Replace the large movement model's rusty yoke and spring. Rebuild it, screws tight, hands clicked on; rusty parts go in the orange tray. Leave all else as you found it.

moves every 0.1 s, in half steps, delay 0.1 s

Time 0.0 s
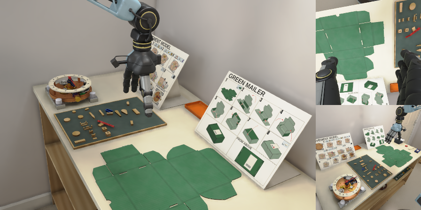C528 R488632508500600500469500595152t500408676i530590678m500590678r470590678e392514465

hold
B505500500
B517500500
B534500500
B547500500
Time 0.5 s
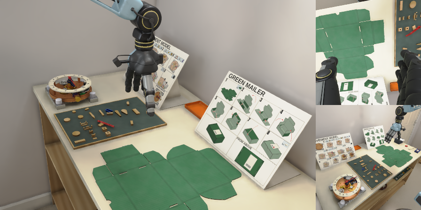C528 R494631510500600500469500595152t500408676i530590678m500590678r470590678e398514467

B554500500
B554500499
B547500499
B534500500
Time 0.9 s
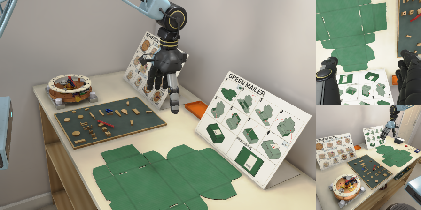C528 R514632517500600500469500595152t500408676i530590678m500590678r470590678e418514473

B517500500
hold
hold
hold
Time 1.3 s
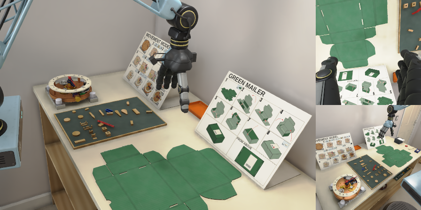C528 R518632518500600500469500595152t500408676i530590678m500590678r470590678e422514475

hold
R492502509500494500500t500503500i500497500m500497500r500497500
R483504519500486500500t500506500i500494500m500494500r500494500
R474506530500476500500t500509500i500491500m500491500r500491500
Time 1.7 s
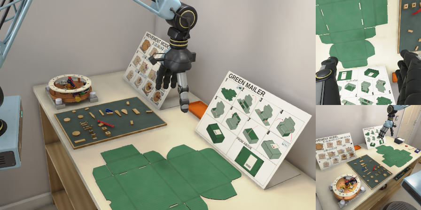C528 R517632520500600500465500594152t500411676i530587679m500587679r470587679e422514475

R467508536500472500500t500510500i500490500m500490500r500490500
R463508539502468501500t500510499i500489499m500489499r500489499
R463510540502468501500t500508499i500489499m500489499r500489499
R464510541502468501500t500507499i500490499m500490499r500490499
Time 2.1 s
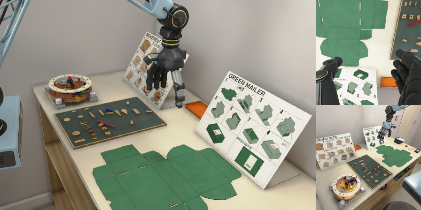C528 R510634527500600500446500584128t500422676i530573678m500573678r470573678e420513476

R464510541502468501500t500506500i500490500m500490500r500490500
R463510540500468500500t500507500i500490500m500490500r500490500
R463510540500468500500t500508500i500488500m500488500r500488500
R462510542502468501500t500509500i500488500m500488500r500488500
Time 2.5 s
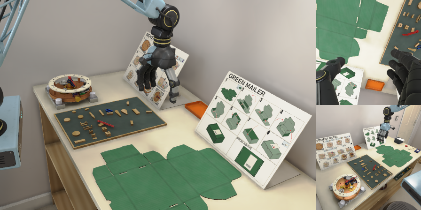C528 R502636535500600500428500570109t500429676i530561678m500561678r470561678e418512477

R464510543501468503500t500509499i500488500m500488500r500488500
R464510541501468503500t500509500i500488501m500488501r500488501
R464510541501468503500t500510500i500488500m500488500r500488500
R463510540502468501500t500510500i500488500m500488500r500488500
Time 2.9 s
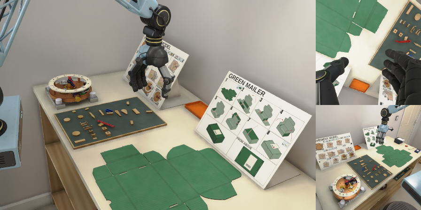C528 R495638544498600501414498552085t500439676i530547678m500547678r470547678e418513479

R463510540500468500500t500511500i500488500m500488500r500488500
R463510540500468500500t500510500i500488500m500488500r500488500
R464510541502468501500t500511500i500495500m500495500r500495500
R464510541502468501500t500511500i500495500m500495500r500495500
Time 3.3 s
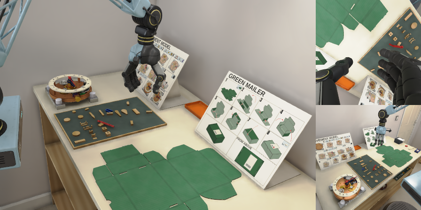C528 R487640552498600500405498531061t500450676i530534678m500534678r470534678e419513480

R464510541502468501500t500512500i500496500m500496500r500496500
R463510540499468502500t500512500
R463510540499468502500t500501500i500499500m500499500r500499500
R464510541499468502500t500508498i500495499m500495499r500495499
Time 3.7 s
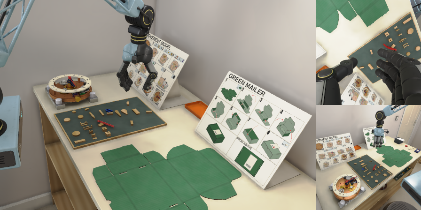C528 R480642560497600500400497509046t500462676i530531678m500531678r470531678e420514483

R464510543502468501500t500502500i500499500m500499500r500499500
R464510541502468501500t500505500i500500501m500500501r500500501
R463510539502468501500t500504501i500502501m500502501r500502501
R463510540500468500500t500508498i500497499m500497499r500497499
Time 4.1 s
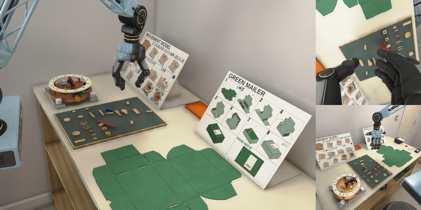C528 R473645568497600500401497486042t500465676i530530679m500530679r470530679e422515485

R464510541499468502500t500502500i500500499m500500499r500500499
R464510543499468502500i500501500m500501500r500501500
R464510541501468503500
R463510540502468501500
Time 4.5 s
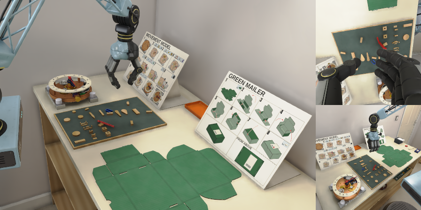C528 R465647577496600498407496464039t500468675i530530678m500530678r470530678e426517489

R463510540500468500500
R463510540500468500500
R464510543499468502500
R463510540499468502500
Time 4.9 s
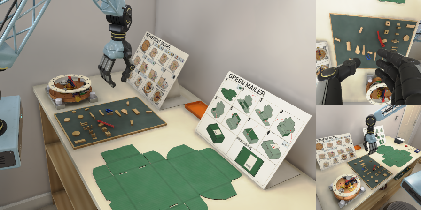C528 R458649585496600497417495444040t500468676i530530678m500530678r470530678e429520493

R464512541500468500500
R465514539502470501500
R467518536502472501500
R474526530500476500500
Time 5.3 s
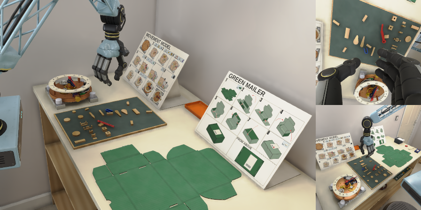C528 R451652593497600496431495428040t500468676i530530678m500530678r470530678e432523498

R477530523500482500500
R485534515500488500500
R492536509500492500500
R496536505
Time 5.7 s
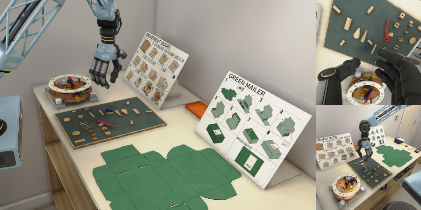C528 R448658597497600496439495421040t500468676i530530678m500530678r470530678e436527503

R497534503
R498528499
R499524497
R501514498
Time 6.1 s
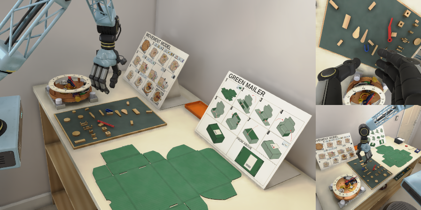C528 R447665597497600495439495421040t500468676i530530678m500530678r470530678e438530506

hold
hold
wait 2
Rt500497502i500505501m500503501r500505501
Rt500482505i500520503m500517504r500520503
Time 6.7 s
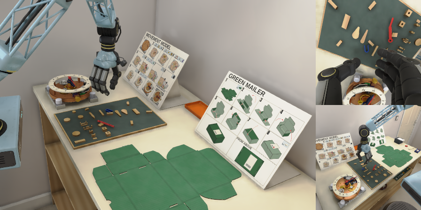C528 R447665597497600496439495421042t500466676i530533679m500532679r470533679e438530506

Rt500461505i500557500m500539504r500557500
Rt500448500i500573489m500550500r500573489
Rt500457497i500567481m500544496r500567481
Ri500544478r500544478
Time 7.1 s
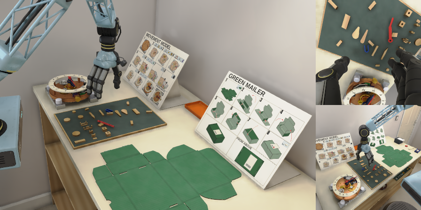C528 R447665597497600496439495421133t500422680i530601673m500579681r470601673e438530506

Rt500485496
Rt500491497
Rt500495498i500505495r500505495
Rt500501499i500503497m500498500r500503497
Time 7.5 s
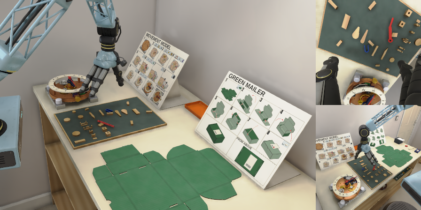C528 R447665597497600496439495421152t500408676i530622659m500590679r470622659e438530506

R500496500t500506500m500494500
R500492500500498500500t500509500m500491500
R500490500t500511499m500490499
R500492500499496502500t500510499m500490499
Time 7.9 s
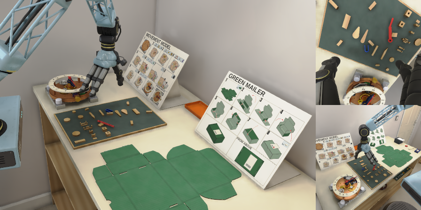C528 R447664597497600496440495420137t500419676i530621660m500579679r470621660e438529505

R499494502498494504500t500508499m500490499
R499498502497492503500t500507500m500490500
R499500502497492503500t500506500m500490500
R499502502497490501500t500507500m500489500
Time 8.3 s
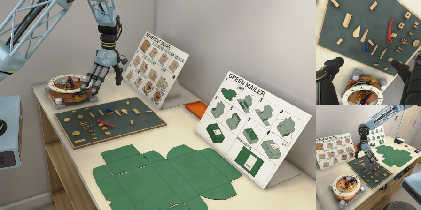C528 R447663597495600494444492418119t500426676i530621660m500568678r470621660e439531506

R501504503497490501500t500507500m500488500
R501508503497494501500t500508500m500488500
R499512502t500508500m500488500
R500512500t500508500m500488499
